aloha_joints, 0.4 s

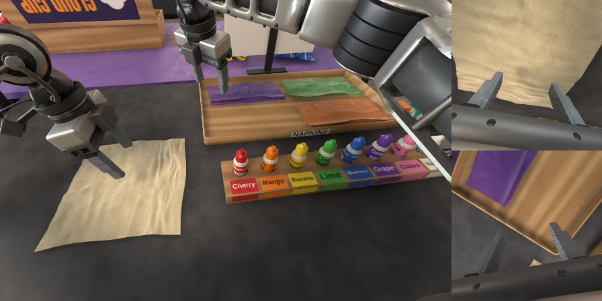R joints 98 5 -88 59 -98 97 -82, 567 -37 125, 18 -14 -97, -71 -70 -3, 70. L joints 90 54 -86 114 -82 83 -30, 400 166 67, 0 -22 -98, 100 0 0, 72. Torso joints 297. Base. Head -8 48. Camera 118 -11 369, 66 -9 -74, -14 -99 0
[1.564, 0.943, -1.497, 1.996, -1.435, 1.440, -0.524, 0.66, 1.712, 0.089, -1.534, 1.024, -1.705, 1.687, -1.426, 0.63, 0.297, 0.000, 0.000, 0.000, -0.138, 0.837]

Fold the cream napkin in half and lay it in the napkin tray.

[1.548, 1.094, -1.474, 2.025, -1.404, 1.455, -0.650, 0.59, 1.698, 0.075, -1.459, 1.139, -1.590, 1.765, -1.040, 0.63, 0.297, 0.000, 0.000, 0.000, -0.141, 0.835]
